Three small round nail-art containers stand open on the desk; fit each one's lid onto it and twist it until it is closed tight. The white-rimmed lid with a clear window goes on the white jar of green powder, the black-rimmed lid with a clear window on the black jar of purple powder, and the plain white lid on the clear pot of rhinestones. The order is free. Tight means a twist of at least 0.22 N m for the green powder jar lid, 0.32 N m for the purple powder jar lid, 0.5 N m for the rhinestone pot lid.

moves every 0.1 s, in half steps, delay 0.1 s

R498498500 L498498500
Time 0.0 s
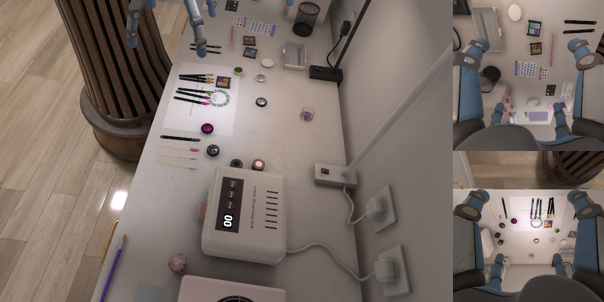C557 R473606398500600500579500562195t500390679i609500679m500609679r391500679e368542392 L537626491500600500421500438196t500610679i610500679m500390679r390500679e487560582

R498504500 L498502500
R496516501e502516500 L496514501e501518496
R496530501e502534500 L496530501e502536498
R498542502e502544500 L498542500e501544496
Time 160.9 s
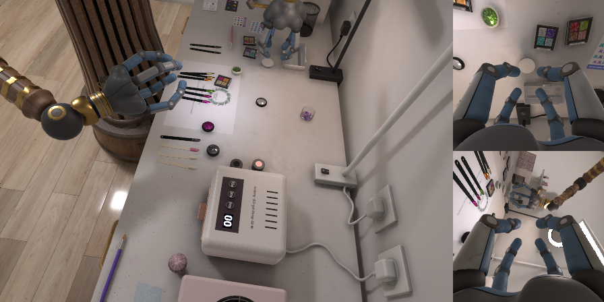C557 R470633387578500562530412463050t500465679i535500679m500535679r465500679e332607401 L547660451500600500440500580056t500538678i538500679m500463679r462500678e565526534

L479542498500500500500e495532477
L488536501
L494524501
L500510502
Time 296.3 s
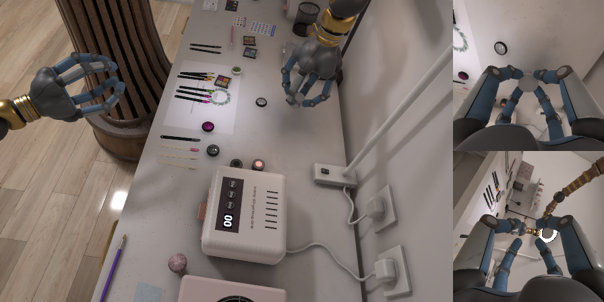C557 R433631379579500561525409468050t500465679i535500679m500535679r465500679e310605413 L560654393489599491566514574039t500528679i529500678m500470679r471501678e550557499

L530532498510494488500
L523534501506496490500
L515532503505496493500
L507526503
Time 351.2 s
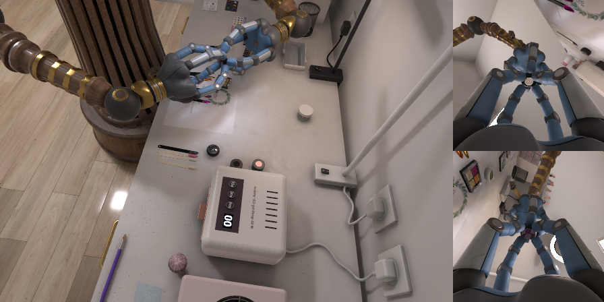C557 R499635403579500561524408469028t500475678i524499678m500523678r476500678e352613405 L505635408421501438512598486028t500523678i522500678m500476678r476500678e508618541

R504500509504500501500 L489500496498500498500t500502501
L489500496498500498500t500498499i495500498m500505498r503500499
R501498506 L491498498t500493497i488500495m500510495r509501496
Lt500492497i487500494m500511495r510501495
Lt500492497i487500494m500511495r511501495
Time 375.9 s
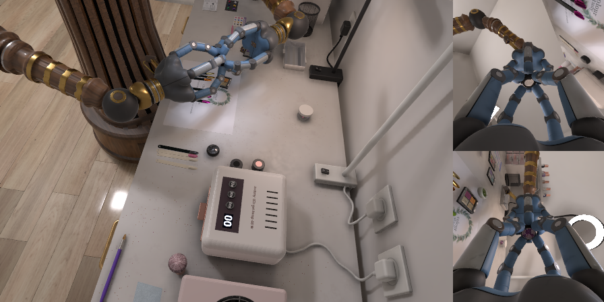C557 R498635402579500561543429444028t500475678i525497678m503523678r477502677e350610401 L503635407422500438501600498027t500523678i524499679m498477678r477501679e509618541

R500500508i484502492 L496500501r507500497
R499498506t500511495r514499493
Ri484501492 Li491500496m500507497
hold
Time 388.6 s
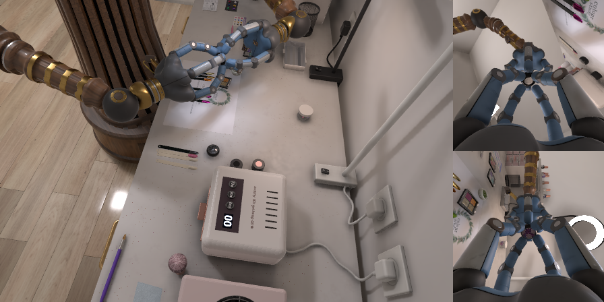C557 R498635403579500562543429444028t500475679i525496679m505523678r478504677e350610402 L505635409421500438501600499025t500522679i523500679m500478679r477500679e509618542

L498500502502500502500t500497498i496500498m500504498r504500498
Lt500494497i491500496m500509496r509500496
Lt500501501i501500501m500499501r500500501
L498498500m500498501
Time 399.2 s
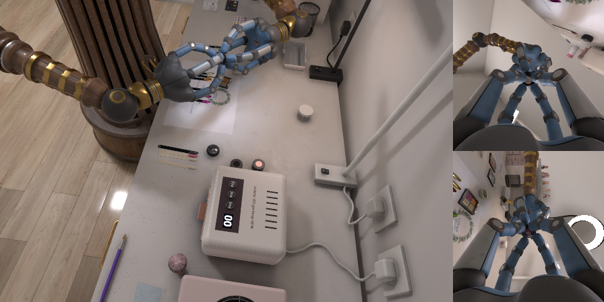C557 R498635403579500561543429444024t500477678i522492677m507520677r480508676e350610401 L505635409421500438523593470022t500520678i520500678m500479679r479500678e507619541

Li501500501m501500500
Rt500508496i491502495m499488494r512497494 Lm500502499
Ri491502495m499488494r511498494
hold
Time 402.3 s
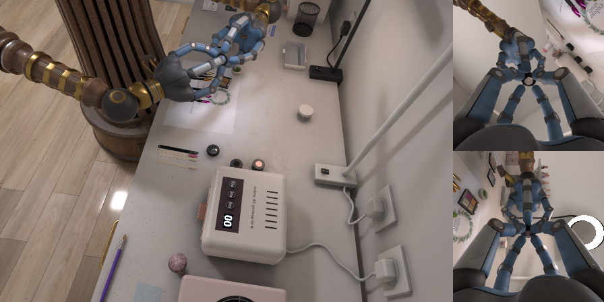C557 R498635403579499561543429444023t500479677i519499676m499521678r477500678e350610401 L504636410449499414501600498029t500525679i525500679m500476679r475500679e455632531

hold
L499498504t500497500i497500500m500503499r503500500
Lt500497499i496500498m500505498r504500498
Lt500499500i499500500m500502500r501500500
L498498502t500499499i498500499m500502499r502500499
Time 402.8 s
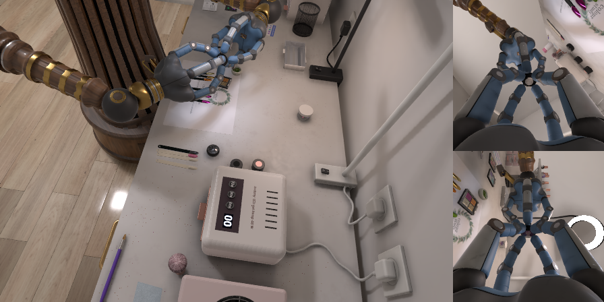C557 R498635403579499562543429444023t500479677i519499676m499521678r477500678e350610401 L504635410449499414501600498025t500523679i523500679m500478679r477500678e454632531

Lt500498499i497500499m500502499r503500499
Le514502515
L498498502
L496498501
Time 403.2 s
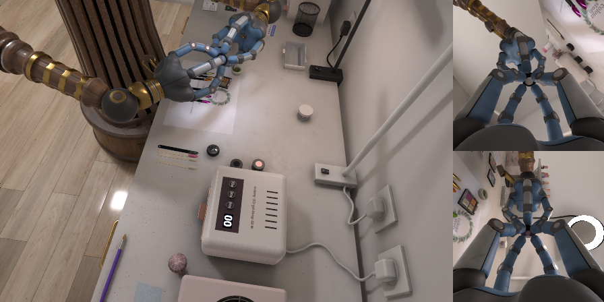C557 R498635403579499562543429444023t500479677i519499676m499521678r477500678e350610401 L504635410449499414501600498021t500521678i520500677m500480678r479500678e455632532

L496498499e513500514
L495498497e516500515
L495498497e513500512
L493500497e510502508
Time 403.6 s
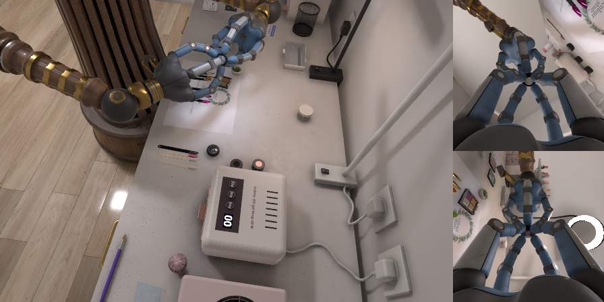C557 R497635403579499561543429444023t500479677i519499676m499521678r477500678e350610401 L504635409449499414501600498021t500520677i519500677m500480678r479500678e456632533

L493500495e510502508
L493498497e510500506
L493498497e508500507
Le508500507
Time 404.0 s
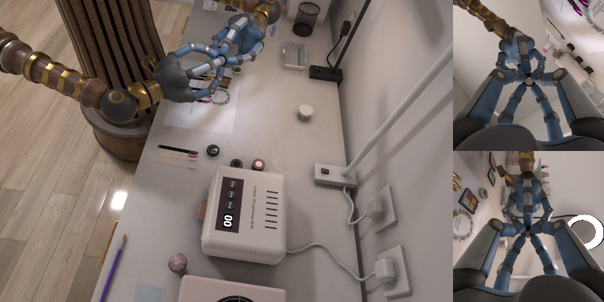C557 R497635402579500561543429444023t500479677i519499676m499521678r477500678e349610401 L503635409449499414501600498021t500520677i520500677m500480678r479500678e457632534

hold
hold
L494498501
Lt500502501i501500500m500499500r500500499
L496498501t500505501i506500501m500495500r496500500
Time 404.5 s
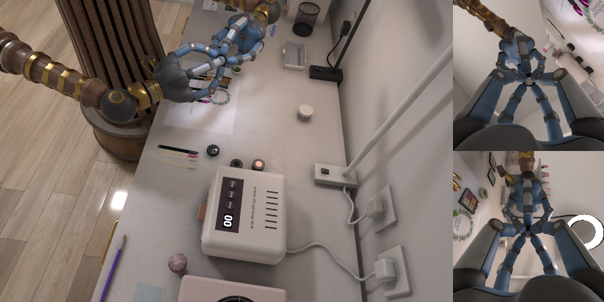C557 R497635402579499561543429444023t500479677i519500676m499521678r477500678e349610401 L503635409449499414501600498021t500520677i520500677m500480678r479500678e457632534

L497500503t500509501i510500501m500491501r492500501
L496500501t500509501i509500502m500490502r491500502
Li506500501r492500502
L496498501r495500501
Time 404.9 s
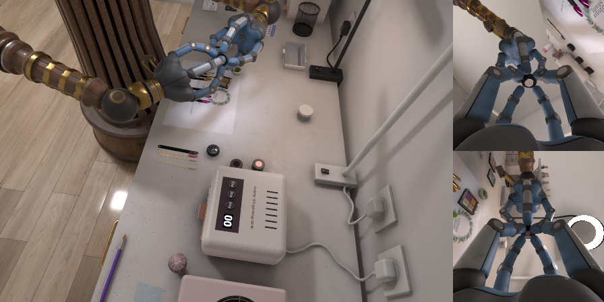C557 R498635403579499561543429444023t500479677i519500676m499521678r477500678e350610401 L503635408449499414501600498038t500529679i528500679m500472679r471500679e457632534

L496498501r499500500
L496498499
hold
L498498500
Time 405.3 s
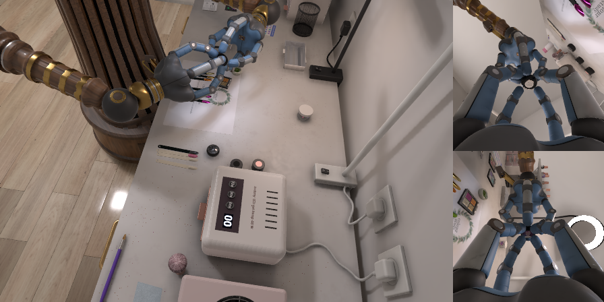C557 R498635403579499562543429444023t500479677i519500676m499521678r477500678e350610401 L502635408449499414501600498041t500531679i530500679m500470679r469500679e457632534

hold
hold
hold
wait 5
L500498502t500495500i494500500m500506500r506500500
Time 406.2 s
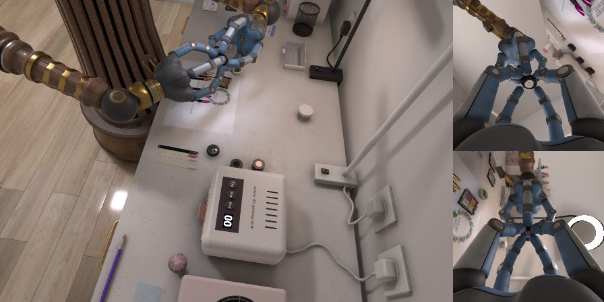C557 R498635403579499562543429444023t500479677i519500676m499521678r477500678e350610401 L503635408449499414501600498041t500531679i530500679m500470679r469500679e457632534

Lt500489500i489500500m500512500r511500500
L500500502t500488500i488500500m500512500r512500500
Lt500499499i497500498m500503498r503500498
Lt500497496i493501494m500508493r507500494
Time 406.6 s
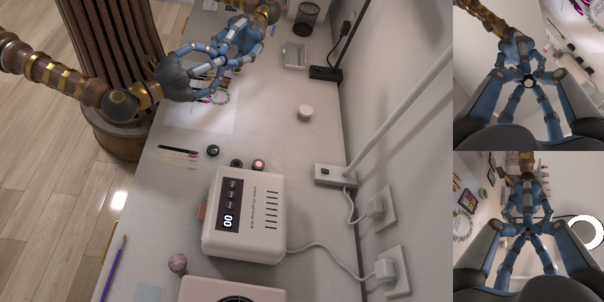C557 R498635402579499561543429444023t500479677i519500676m499521678r477500678e350610401 L503636408449499414501600498032t500525681i526499681m500474682r474500681e459632535

Lt500495494i490501492m500512491r510500492
Lt500494496m500511494r509500495
L498498502i491500495m500509495
Lt500495498i491500496m500509496
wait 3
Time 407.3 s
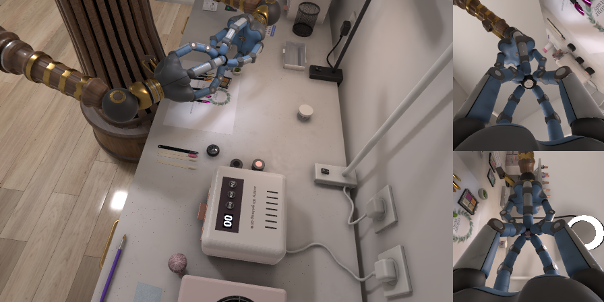C557 R498635403579499561543429444023t500479677i519500676m499521678r477500678e350610401 L503635407449499414501600498032t500526678i526500678m500475678r474500678e459632535

hold
Rt500505497i494500497m501490494r510500494
Rt500499499i501500499m501498497r503500497
Rt500492501i510500502m501507500r494500500
Rt500490502i512500503m501510501r491499501
Rt500490502i512501503m500511502r491499502
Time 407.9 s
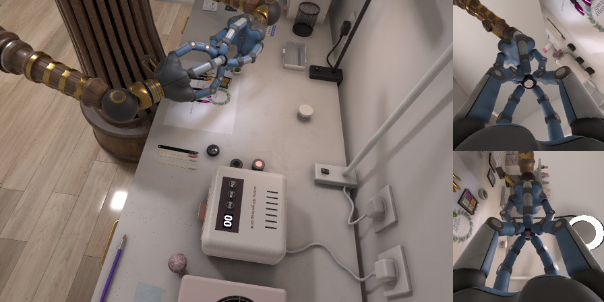C557 R498635403579499562543429444030t500474677i524499676m500524677r475500677e350610401 L503635407449499414501600498032t500526678i525500678m500475678r474500678e459632535

Rt500495501i506501502m500506501
Rt500499501r498500501
Rt500501500
hold
Ri499500500
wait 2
L498498502500504500500
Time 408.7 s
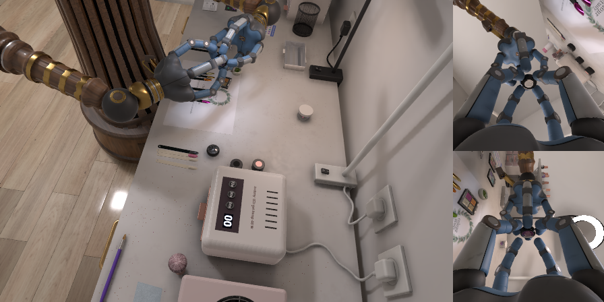C557 R498635403579499562543429444044t500468679i532500679m500532679r468500679e350610401 L503635407449499414501600498031t500526678i525500678m500475678r474500678e459632535

L501498504500510500500
L504500507500516500500
L504498507500520500500
L505496505500524498500
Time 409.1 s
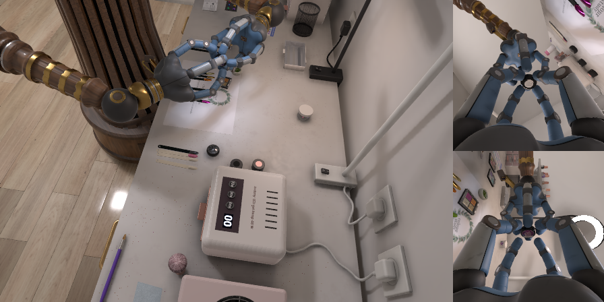C557 R498635403579499561543429444044t500468679i532500679m500532679r468500679e350610401 L503635407443499418501600498031t500526678i525500678m500475678r474500678e473631543

L505496503502526498500e605468494
L504496499502526498500
L502496498500526500500
L502496500500520500500t500494497i492500496m499509496r508501496
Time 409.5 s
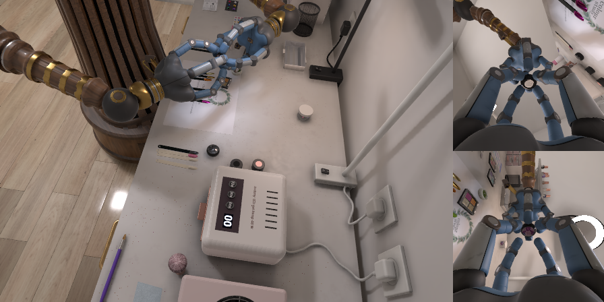C557 R498635403579500561543429444044t500468679i532500679m500532679r468500679e350610401 L503635408428500430502600499031t500526678i525500678m500475678r474500678e495625543

L502498500500512500500
L500498502
L500498502500502498500
hold
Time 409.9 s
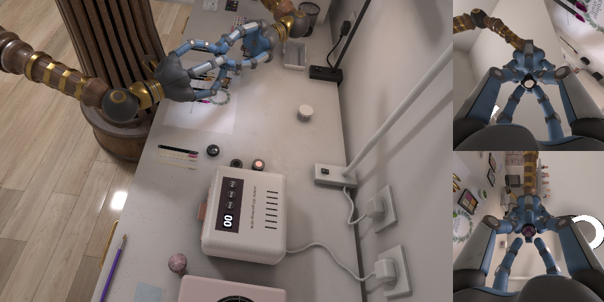C557 R498635403579500562543429444044t500468679i532500679m500532679r468500679e350610401 L504635408421500438501600499031t500526678i525500678m500475678r474500678e504620539

hold
Rt500501500i498500500m500499500r502500500
Rt500507500i493500500m500493500r508500500
Rt500512500i488500500m500489500r513500500
Rt500512500i488500500m500488500r513500500
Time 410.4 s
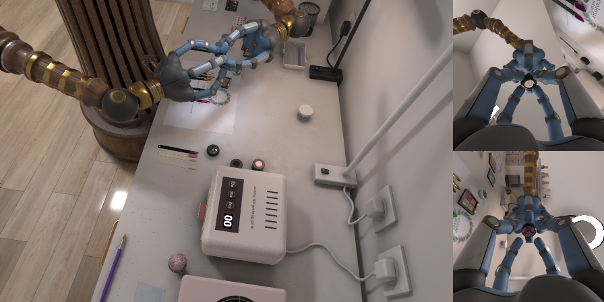C557 R498635403579499562543429444040t500470679i530500679m500530679r470500679e350610401 L504635408421501439502600499031t500526678i525500678m500475678r474500678e505620539

Rt500502499i496500498m500497499r504500498
Rt500504498i492500496m500493497r508500496
Rt500506497i490500495m500491496r510500495
Ri490500496m500490496r510500496
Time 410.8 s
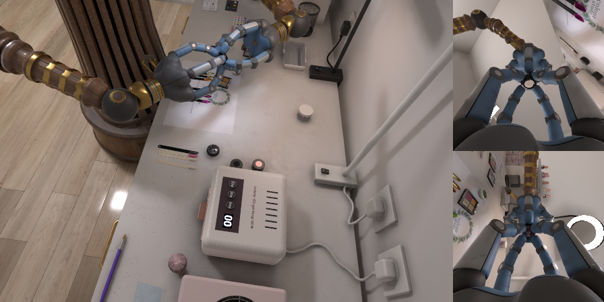C557 R498635403579499562543429444022t500479678i520500678m500521678r481500678e350610401 L504635408421501439502600499031t500526678i525500678m500475678r474500678e505620539

Rt500505498i488500495m500490496r511501495
Rt500503499i487500494m500490495r512501494
Rt500503499i486501494m500489495r513502494
Ri486501493m500490494
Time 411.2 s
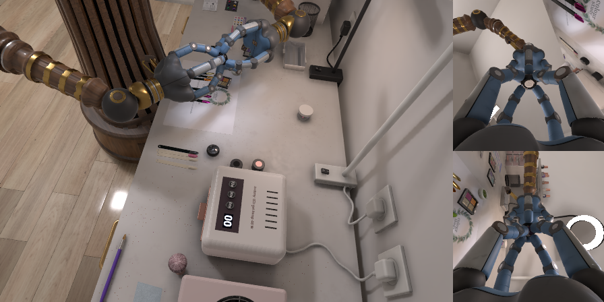C557 R498635403579499561543429444011t500487675i520499679m500518678r481498678e350610401 L504635408421501439502600499031t500526678i525500678m499475678r474501678e505620539

hold
hold
Rm500498500 L496498501
hold
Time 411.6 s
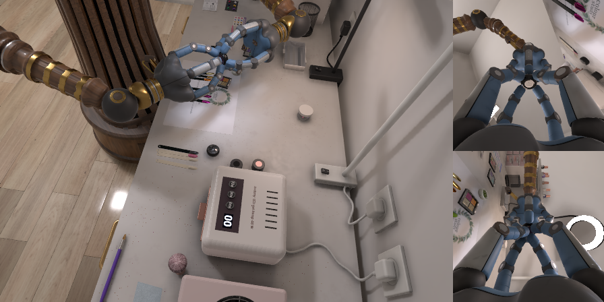C557 R498635403579499562543429444000t500489675i519501679m500508673r481499679e350610401 L504635408421501439502600499031t500526678i525500678m499475678r474501678e505620539

Li493501497m501508496r508499496
hold
hold
hold
Rt500498500i489499493m500502500r510500493
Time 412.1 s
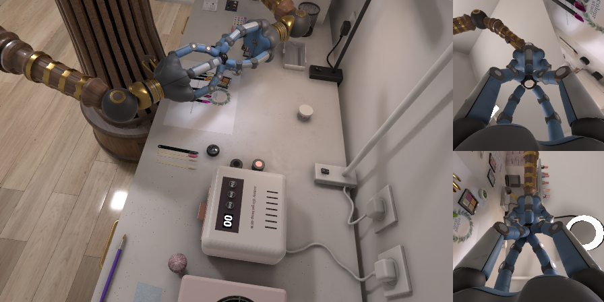C557 R498635403579499562543429444000t500489675i520501679m500508673r481500679e350610401 L504635408421501439502600499031t500526678i525500678m500475678r474501678e505620539

R498498500t500491502i498499496m500510503r501500497
R496498499t500483504i508499499m500520505r491500499
Rt500483504i511500501m500521506r488500501
Ri512500502m500514503r488500502
Ri507500501 Li494500498m499506498r506500498
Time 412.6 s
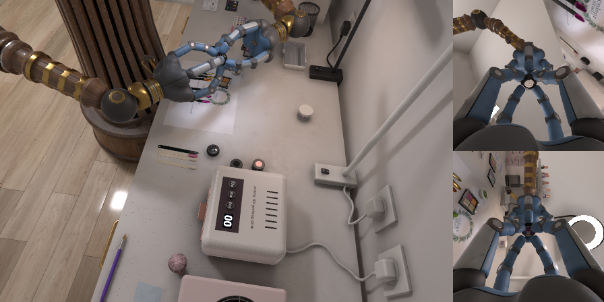C557 R497635402579499562543429444031t500474678i525500678m500525678r475500678e349610401 L504635408421501439502600499031t500526678i525501678m500475678r474500678e505620539

Ri502500500 Lt500495497i496500498m499504498r504500498
hold
Lt500496498m499505498r505500498
R500498502
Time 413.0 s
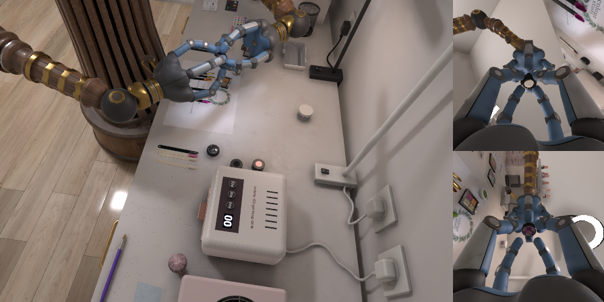C557 R497635402579499562543429444042t500469679i531500679m500531679r468500679e349610401 L504635408421501439502600499032t500526677i525500678m500475679r474500678e505620539

R503498505
R506500507
R506498509
R506498507
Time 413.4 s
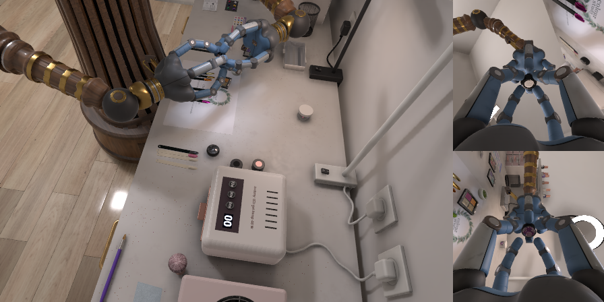C557 R498635403579499562543429444042t500469679i531500679m500531679r468500679e350610402 L504635408421501439502600499032t500526678i525500678m500475679r474500678e505620539

R503498505
R503498505
hold
hold
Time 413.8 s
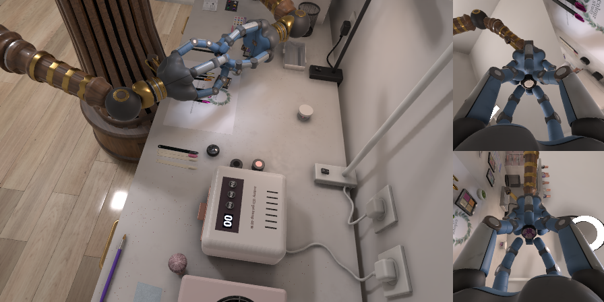C557 R499635404579500562543429444042t500469679i531500679m500531679r468500679e351610402 L504635408421501439502600499032t500526678i525500678m500475679r474500678e505620539

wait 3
Rt500506500i494500500m500495500r506500500
Rt500511500i489500500m500489500r512500500
Rt500503499i496500499m500496499r504500499
Rt500505497i492500496m500493496r508500496
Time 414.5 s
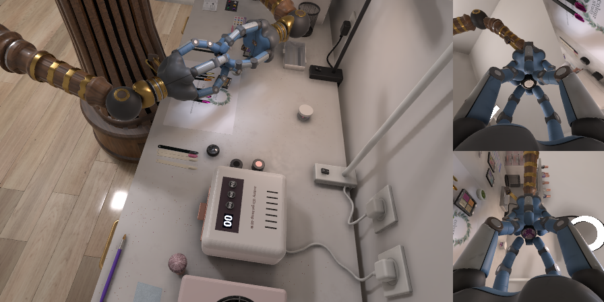C557 R500635404579499562543429444033t500474679i527500679m500527679r473500679e351610402 L504635408421501439502600499032t500526678i525500678m500475679r474500678e505620539

Rt500505496i491500494m501492495 Li496500499m500506497r505501498
Rt500507497r507500497
Ri491500496
Rm501492497
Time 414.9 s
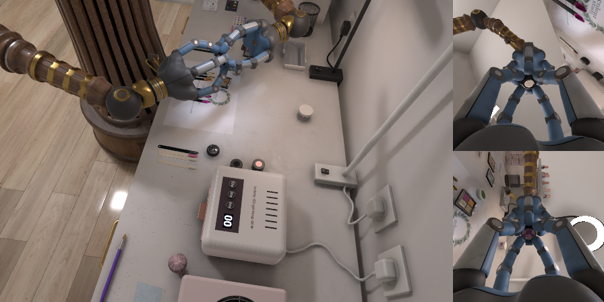C557 R500635404579499562543429444030t500475678i526500678m500525678r476500678e351610402 L504635408421501439502600499031t500526678i525500678m499475678r474500678e505620539

Lt500495498i495500498m500506497r506500498
hold
Lr506500497
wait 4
Li494500497m500507497r507500497
Lt500494497
hold
hold
Lt500497499i497500499m500504499r504500499
Lt500501500i500501500m500501500r500501500
Li501500500m500499500r499500500
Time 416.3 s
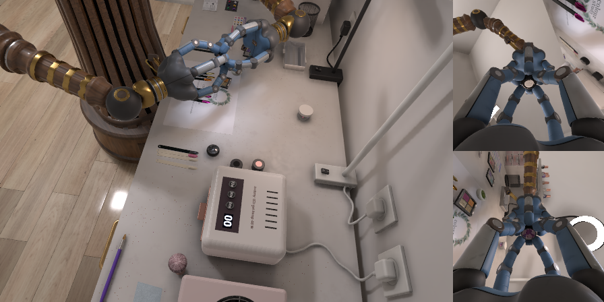C557 R500635404579499562543429444030t500475678i526500678m500525678r476500678e351610402 L504635408421501439502600499033t500527678i526500678m499475679r473501679e505620539

Lt500502500i502500500m500498500r498500500
Lt500502500i502500500
Lt500503500i503500500m500497500r497500500
Lt500508500i510500500m500490500r492500500
Lt500508500r491500500
Li508500500m501492500
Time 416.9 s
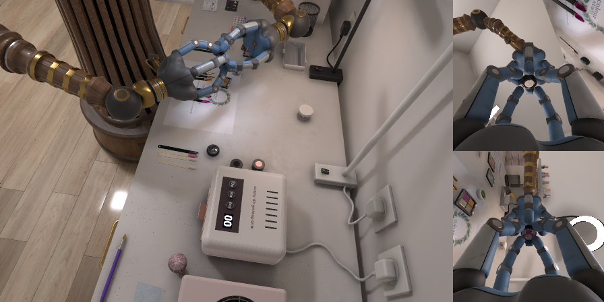C557 R500635404579499561543429444030t500475678i526500678m500525678r476500678e351610402 L504635408421501439502600499046t500533678i532500678m499468679r468501678e505620539

hold
hold
Lm500499500r499499500
L501498504
L503498505
